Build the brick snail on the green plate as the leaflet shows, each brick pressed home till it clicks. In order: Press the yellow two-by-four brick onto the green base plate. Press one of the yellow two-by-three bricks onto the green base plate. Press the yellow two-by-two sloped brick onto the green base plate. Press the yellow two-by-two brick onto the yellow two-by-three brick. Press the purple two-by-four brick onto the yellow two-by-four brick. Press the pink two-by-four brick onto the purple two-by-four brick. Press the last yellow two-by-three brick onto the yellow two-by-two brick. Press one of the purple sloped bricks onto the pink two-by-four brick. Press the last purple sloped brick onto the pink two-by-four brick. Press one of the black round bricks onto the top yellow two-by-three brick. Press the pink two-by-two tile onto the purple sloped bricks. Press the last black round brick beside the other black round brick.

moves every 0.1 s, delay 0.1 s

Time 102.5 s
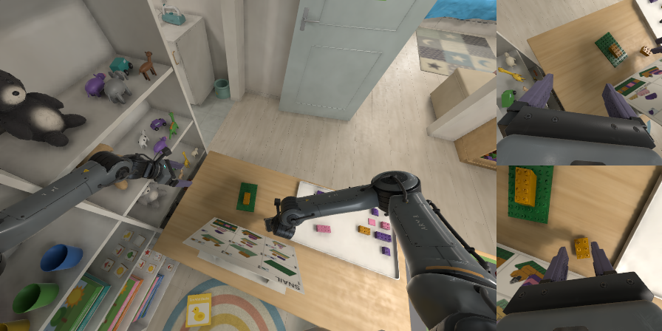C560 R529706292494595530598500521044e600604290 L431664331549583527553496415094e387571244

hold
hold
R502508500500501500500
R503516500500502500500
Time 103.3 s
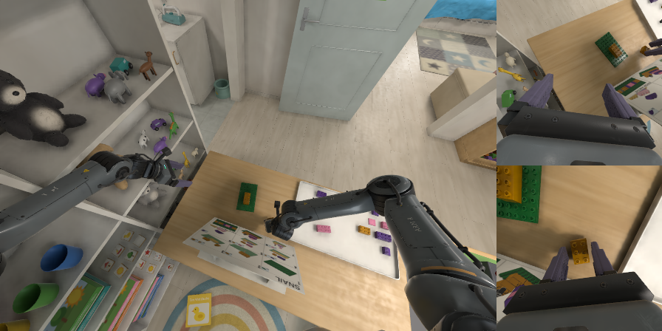C560 R530716292495595530598500518044e599608288 L432664331549583527553496415094e387571244

R500506500
hold
hold
hold
R500500500500501500460
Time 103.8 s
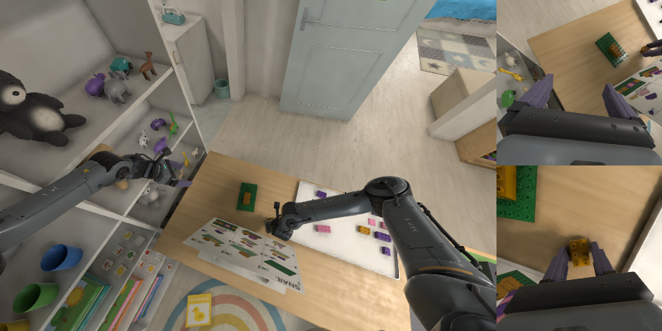C560 R530718292494595530598500519044e598609288 L432664331549583527553496415094e387571244

R500500500500501500460
R500500500500500500460
hold
R500500500500500500468
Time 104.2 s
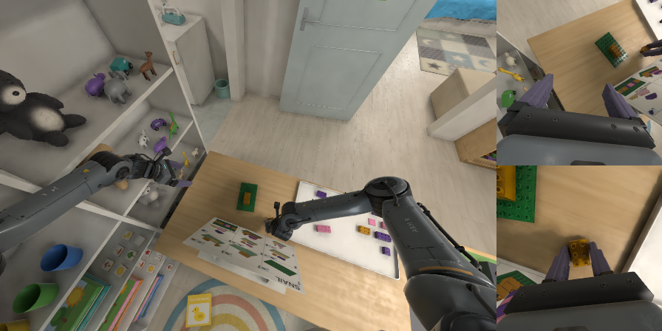C560 R530717292495595530598500518031e598609288 L432664331549583527553496415094e387571244

hold
hold
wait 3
R500488500
R499477502
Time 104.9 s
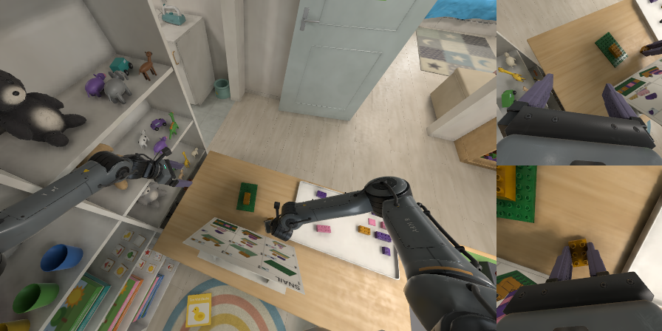C560 R530716291495595530598500518030e599608288 L431664331549583527553496415094e387571244

R493473514500503500500
R484475526500506500500e485492511
R476481536499508500500
R473488542500509500500
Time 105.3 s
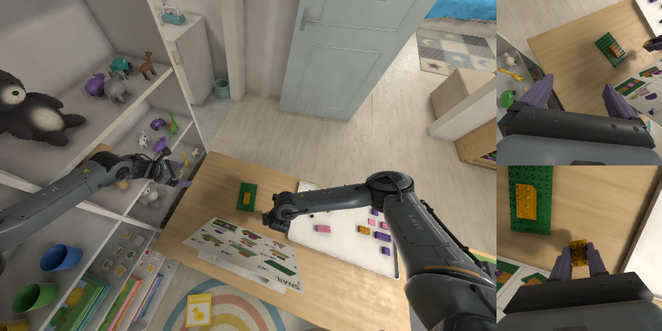C560 R524705302496595530599501511030e594605292 L431664331549583527553496415094e387571244

R473493544500509499500
R473495544500510499500
R472498544500510500500
R473501543501509500500
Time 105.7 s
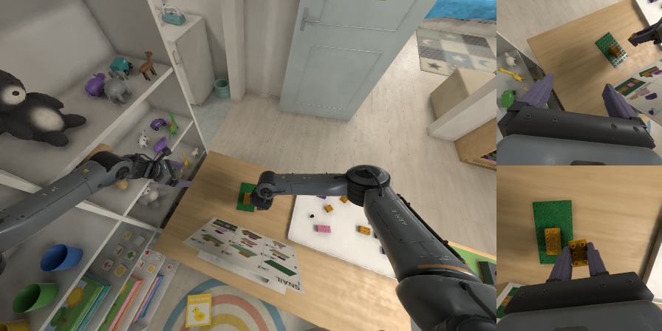C560 R512703321502595530600500496030e578605295 L431664331549583527553497415094e387571244

R475505540501508500500
R477508536501507501500
R484511525501505501500
R492511513
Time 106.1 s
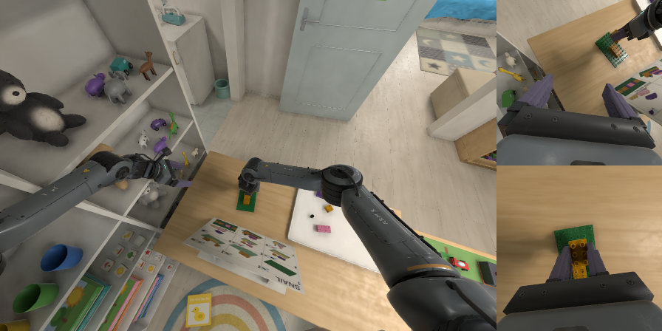C560 R502706335504595530599500486030e566606295 L431664331549583527553497415094e387571244

R498508505
R499504502500500500500
hold
hold
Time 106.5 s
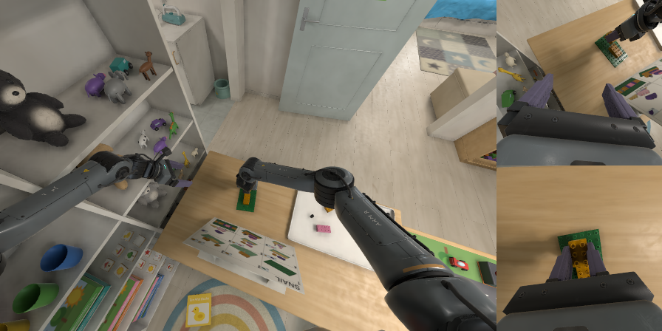C560 R501709337504595530599500485030e560607294 L431664331549583527553496415094e387571244

hold
hold
R500504500
R500508500
R500509499
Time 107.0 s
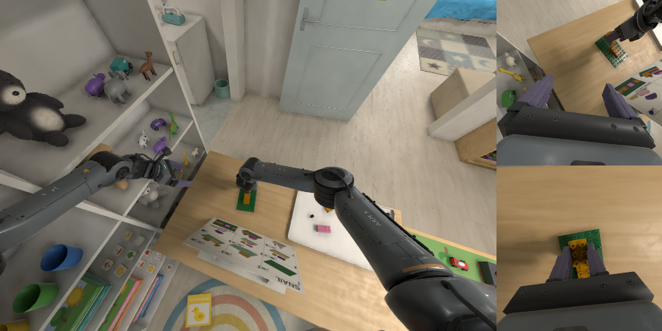C560 R501710337505595530599500484030e560608294 L432664331549583527553496415094e387571244

R500509499
R500508499
R500506499
R500503499
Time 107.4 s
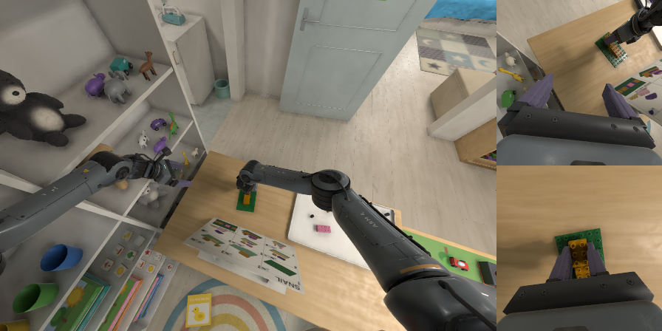C560 R501714337504595530599500485030e559610293 L432664331549583527553496415094e387571244

R500502500
R500501500
hold
hold
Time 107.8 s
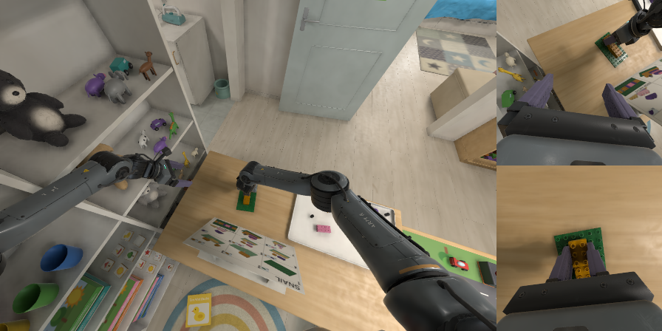C560 R501714337504595530599500485030e559610293 L432664331549583527553496415094e387571244

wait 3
R501501500
hold
R500502499
hold
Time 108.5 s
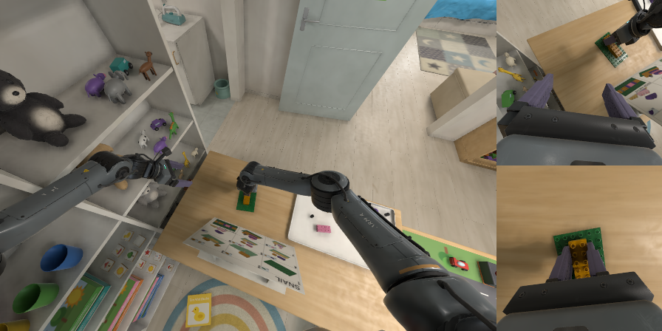C560 R501715337504595530599500485030e559610293 L432664331549583527553496415094e387571244

R500502500
R500504500
R500506500
R500508499
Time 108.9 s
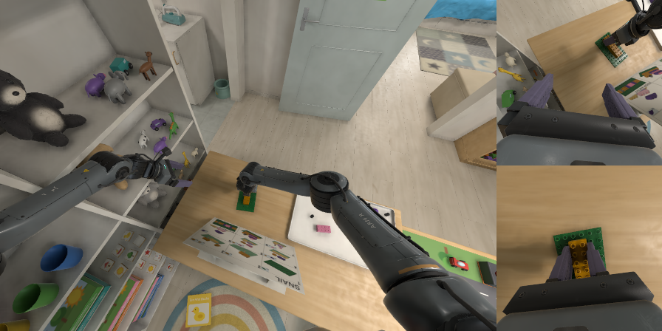C560 R501715337505595530599500485030e558610292 L432664331549583527553496415094e387571244

R501508499
R501509498
hold
R501508498
hold
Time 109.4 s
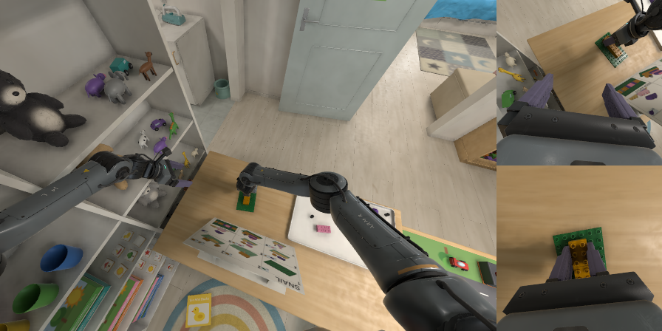C560 R501716337505595530599500485030e558611292 L432664332549583527553497415094e387571244

hold
R500500499
R500500499500500500510
R500500500
hold
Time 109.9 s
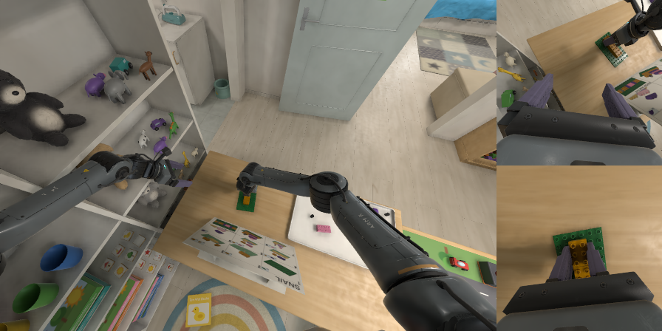C560 R501716337505595530599500484030e558610292 L432664331549583527553496415094e387571244

hold
hold
hold
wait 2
R500489500
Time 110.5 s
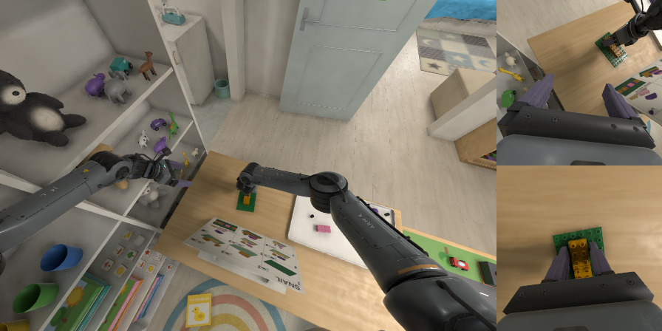C560 R501716337505595530599500485040e558611292 L432664331549583527553496415094e387571244

R504478500500501500504
R520476500500508500500
R537481497500516500500
R552487495500522500500
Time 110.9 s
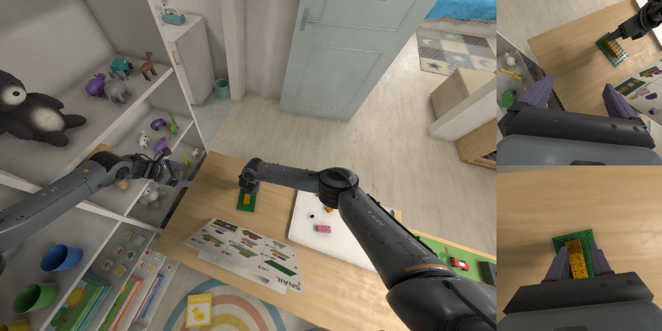C560 R510707336508595530596500473040e568608295 L432664331549583527553496415094e387571244

R560490495500526499500
R564492495500529499500
R563494494500531499500
R564495493500532499500
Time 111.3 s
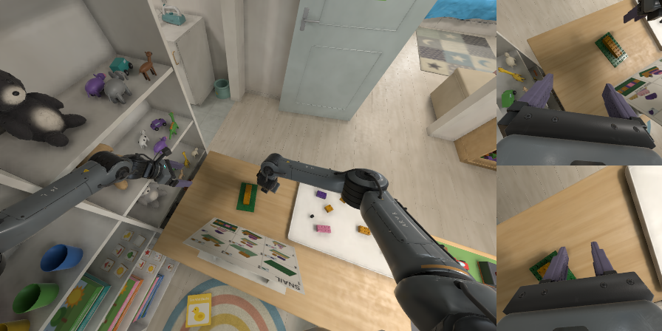C560 R537703334520595524576500435044e586608293 L432664331549583527553496415094e387571244

R563496493500532499500e532491495
R563496493500533499500e529479501
R562496493501533499500e527473503
R562497492500534499500e525475501
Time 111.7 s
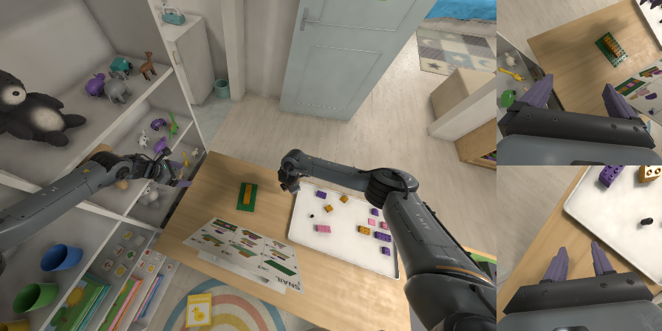C560 R564701331530595512536501407044e599600292 L431664331549583527553496415094e387571244

R562498492499534499500e524478498
R562498493500533499500e525485493
R561498492500533499500
R561500491499532499500
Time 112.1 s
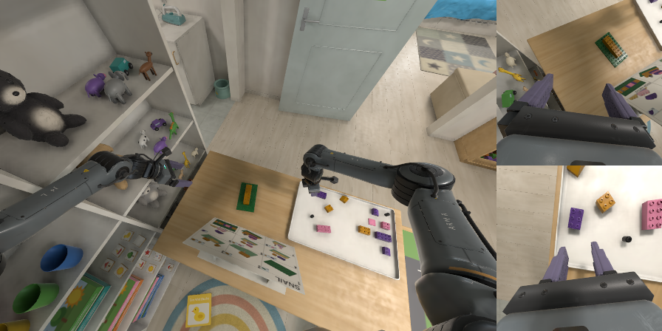C560 R591700327533594495485500401044e611593289 L432664331549583527553497415094e387571244

R560501492499531499500
R560502493500529499500
R558503493500527500500
R552505493500523500500
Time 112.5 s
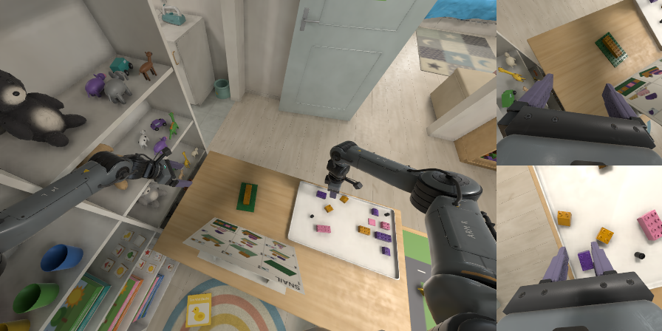C560 R618701324528594480444500417044e619593283 L432664331549583527553496415094e387571244

R543507495500518499500
R529508497500511499500
R517508499500506500500
R508506500
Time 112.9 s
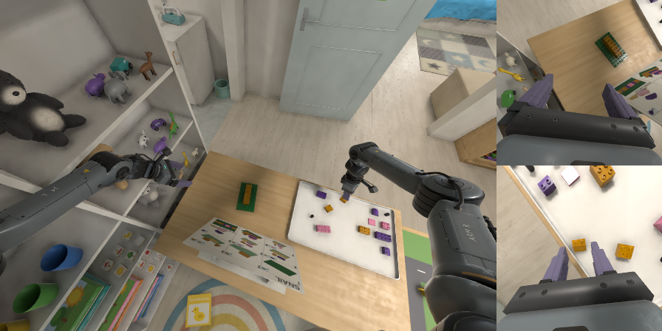C560 R631704323525594475429500429044e619595282 L432664331549583527553496415094e387571244

R503503500
hold
hold
hold
hold
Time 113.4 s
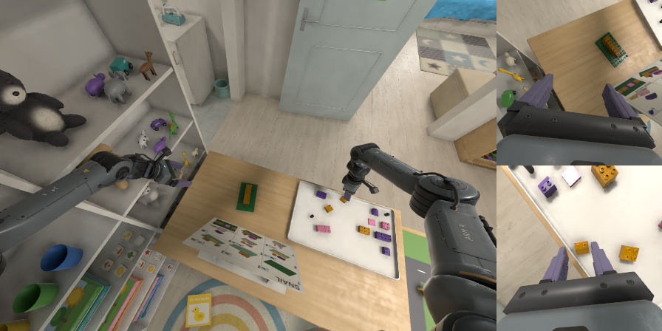C560 R633705323525594475429500430044e619596282 L432664331549583527553496415094e387571244

hold
R500506498
R501513495
R501516493
R501515494
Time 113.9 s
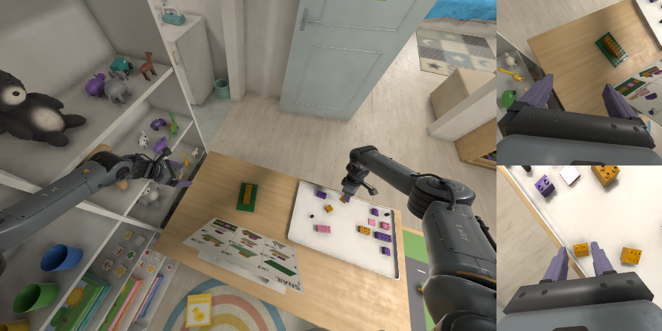C560 R633710321525594475428500430044e618599282 L432664331549583527553496415094e387571244

R501512497
R500510498
R498507499
R497504498
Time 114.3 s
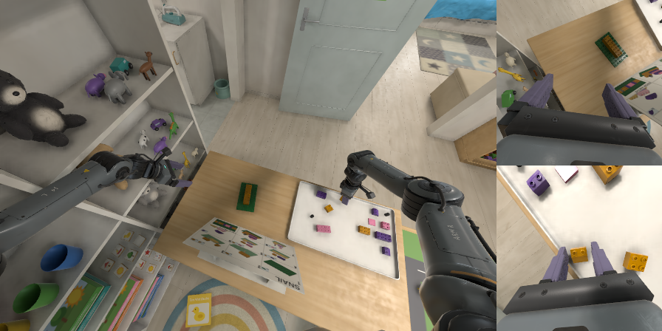C560 R633714320525594475429500430044e616601282 L432664331549583527553496415094e387571244

R496501496
R494500493
R492500492
R492500492
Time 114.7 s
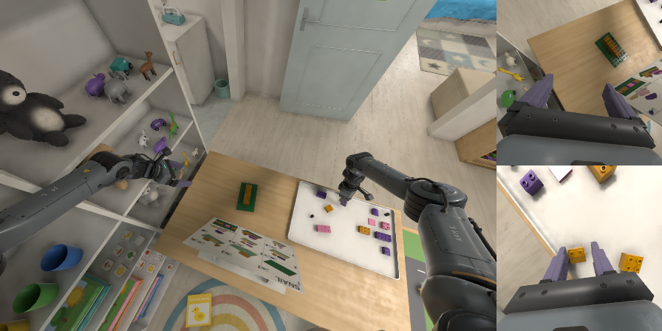C560 R630714317525594475429500430044e618601281 L432664331549583527553496415094e387571244

R493499494
R495500495
R497500497
hold
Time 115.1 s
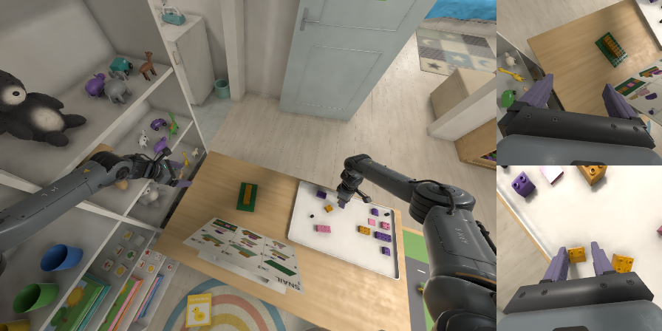C560 R628714315525594475429500430044e620600279 L432664331549583527553496415094e387571244

hold
hold
R499502503
R498503506
R498504507501500501500
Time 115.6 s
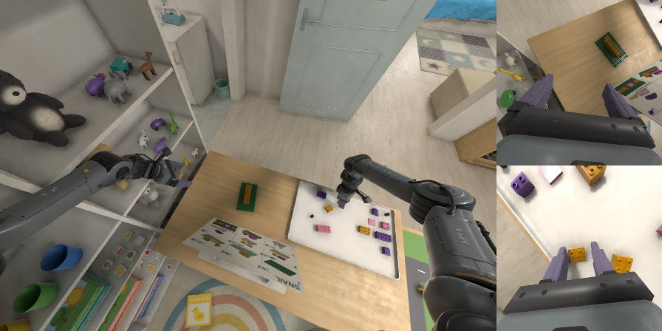C560 R628715316525594475428500430044e618601280 L432664331549583527553496415094e387571244

R499504506
R500503504500500500500
R499503503
hold
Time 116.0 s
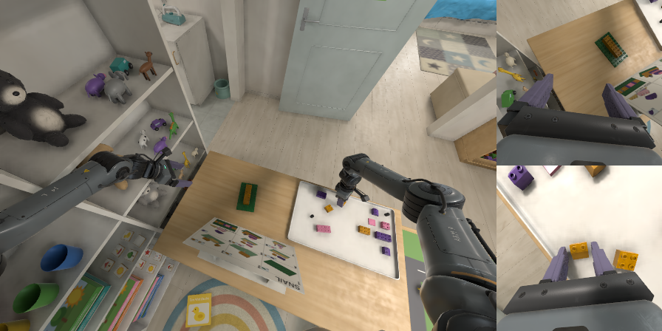C560 R627716318524594475428500430044e616602281 L432664331549583527553496415094e387571244

hold
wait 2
R500500500500500500460
R500500500500500500460
R500500500500500500460
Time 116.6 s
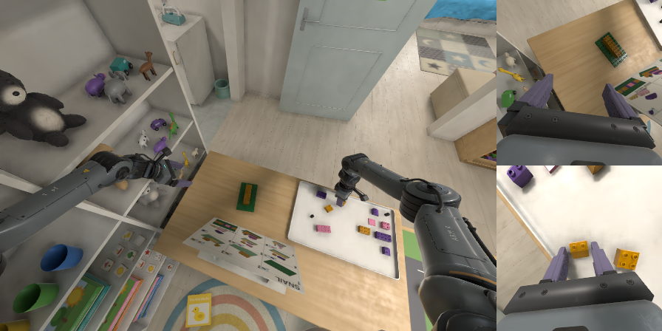C560 R627717318524594475428500430044e616603281 L432664331549583527553496415094e387571244

hold
hold
R500500500500500500469
hold
